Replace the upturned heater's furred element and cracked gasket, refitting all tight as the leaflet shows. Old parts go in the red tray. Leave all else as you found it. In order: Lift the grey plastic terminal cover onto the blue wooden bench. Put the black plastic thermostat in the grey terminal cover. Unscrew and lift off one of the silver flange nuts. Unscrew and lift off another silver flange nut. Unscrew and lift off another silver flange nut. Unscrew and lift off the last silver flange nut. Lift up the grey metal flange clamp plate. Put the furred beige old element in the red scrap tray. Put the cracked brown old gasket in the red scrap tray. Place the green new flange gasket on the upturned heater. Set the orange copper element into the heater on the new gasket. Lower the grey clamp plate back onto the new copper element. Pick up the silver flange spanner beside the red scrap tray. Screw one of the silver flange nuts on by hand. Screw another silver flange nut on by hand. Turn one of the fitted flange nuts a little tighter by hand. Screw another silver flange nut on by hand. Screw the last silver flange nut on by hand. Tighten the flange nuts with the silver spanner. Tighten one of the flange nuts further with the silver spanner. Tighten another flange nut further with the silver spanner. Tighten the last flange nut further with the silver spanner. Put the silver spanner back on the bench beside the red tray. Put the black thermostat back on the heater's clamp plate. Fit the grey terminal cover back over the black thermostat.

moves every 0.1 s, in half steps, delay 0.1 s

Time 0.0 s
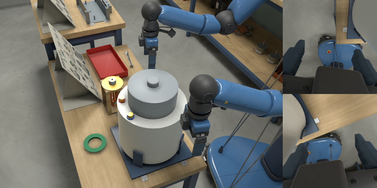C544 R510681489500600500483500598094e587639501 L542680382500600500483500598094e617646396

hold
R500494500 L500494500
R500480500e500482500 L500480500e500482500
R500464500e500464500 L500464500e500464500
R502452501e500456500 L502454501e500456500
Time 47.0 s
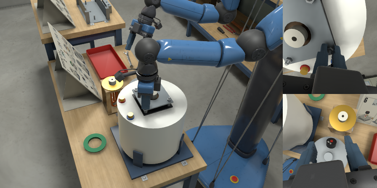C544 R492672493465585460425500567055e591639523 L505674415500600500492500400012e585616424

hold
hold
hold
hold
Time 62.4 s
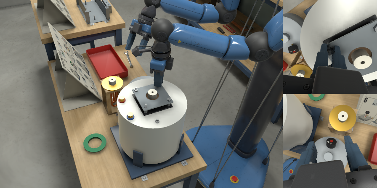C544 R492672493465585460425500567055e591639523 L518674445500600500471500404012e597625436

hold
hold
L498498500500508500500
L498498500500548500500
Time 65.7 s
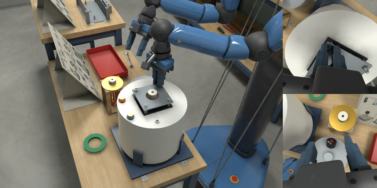C544 R492672493465585460425500567055e591639523 L518674445500600500568500427012e597625436

hold
L500498500500452500500
L500498500500404500500
L500498500500390500500
L500498500500388500500
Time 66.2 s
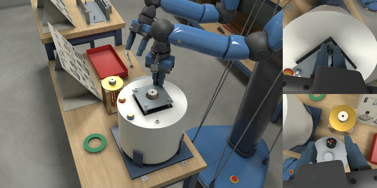C544 R492672493465585460425500567055e591639523 L518674445500600500594500466012e597625436

L500498500500386500500
L500498500500386500500
L500498500500386500500
L500498500500388500500
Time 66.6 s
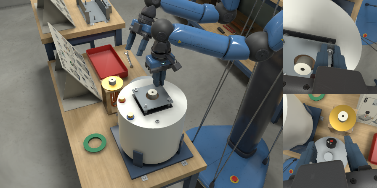C544 R492672493465585460425500567055e591639523 L518674445500600500586500550012e597625436

L500498500500388500500
L500498500500388498500
L500498500500386498500
L500498500500386500500
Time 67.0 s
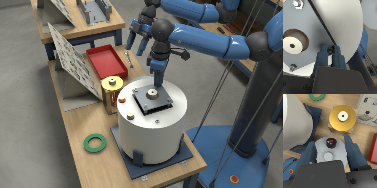C544 R492672493465585460425500567055e591639523 L518674445500600500518500598012e597625436

L500498500500386500500
L500498500500388500500
L500498500500388500500
L500498500500388500500
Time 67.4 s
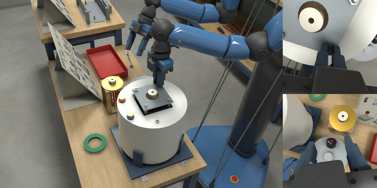C544 R492672493465585460425500567055e591639523 L518674445500600500436500577012e597625436

L500498498500386500500
L500498498500386500500
L500498498500388500500
L500498500500388500500
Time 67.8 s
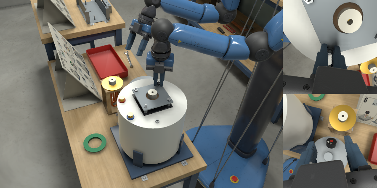C544 R492672493465585460425500567055e591639523 L518674445500600500400500500012e597625436

L500498500500386498500
L500498500500386498500
L500498498500388500500
L500498498500396500500
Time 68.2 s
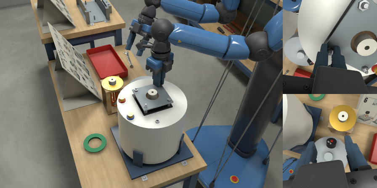C544 R492672493465585460425500567055e591639523 L518674445500600500436500423012e597625436

L502498500500436500500
L502498500500478500510
L502498500500496500509
hold
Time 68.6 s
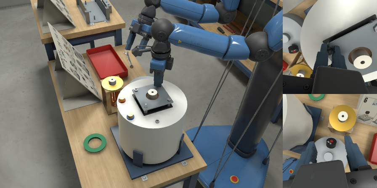C544 R492672493465585460425500567055e591639523 L518674445500600500471500404012e597625436

hold
hold
L500500500
L500502500500508500500
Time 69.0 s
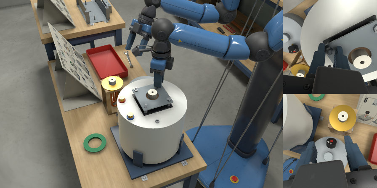C544 R492672493465585460425500567055e591639523 L518674445500600500471500404021e597625436

L500500500500548500500
L500500500500592500500
L500500500500610500500
L500498500500612500500
